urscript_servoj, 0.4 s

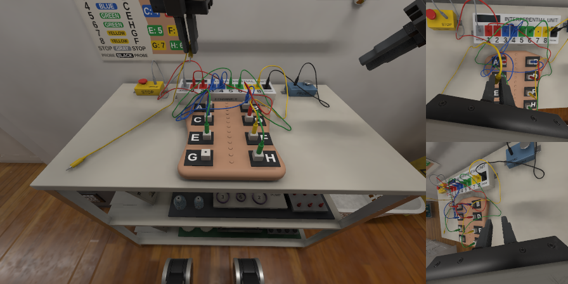R joints 123 68 -102 81 -60 82 12, 502 -362 219, 36 44 -82, 13 -90 -42, 20. L joints 125 13 -107 65 -64 85 35, 543 54 238, 25 -6 -97, -24 -97 0, 11. Torso joints 231. Base. Head 0 46. Camera 121 0 345, 70 0 -72, 0 -100 0
servoj([2.1422, 1.1943, -1.7861, 1.4051, -1.0530, 1.4347, 0.2091]) # right
rq_move(208) # right
servoj([2.1865, 0.2300, -1.8634, 1.1420, -1.1254, 1.4915, 0.6130]) # left
rq_move(231) # left
set_torso([0.231])
set_base([0.000, 0.000, 0.0000])
set_head([-0.0015, 0.8010])

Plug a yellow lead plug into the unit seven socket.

servoj([2.1415, 1.1946, -1.7860, 1.4040, -1.0522, 1.4347, 0.2076]) # right
servoj([2.1252, 0.1242, -1.8837, 1.1746, -1.3384, 1.1414, 0.7239]) # left
rq_move(255) # left
set_base([0.000, 0.000, -0.0002])
